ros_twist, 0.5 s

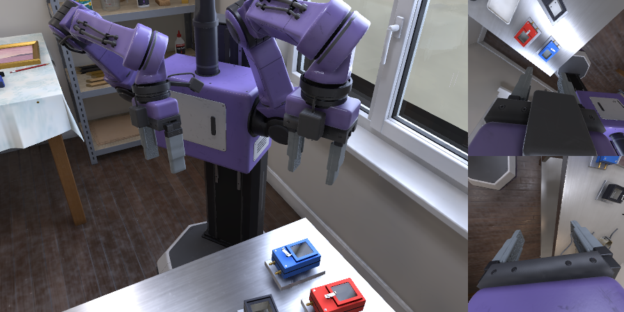R 411 114 190, 14 18 -97, 37 90 22, 94. L 408 410 267, 0 0 -100, -8 -100 0, 53. Camera 905 529 630, -73 -38 -57, -46 89 0

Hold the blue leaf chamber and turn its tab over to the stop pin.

right_twist: {linear: {x: -0.022, y: 0.078, z: -0.044}, angular: {x: 0.43, y: -0.06, z: -0.58}}
right_gripper: {position: 0.094}
left_twist: {linear: {x: 0.002, y: -0.020, z: -0.051}, angular: {x: 0.00, y: 0.00, z: -0.14}}
left_gripper: {position: 0.035}
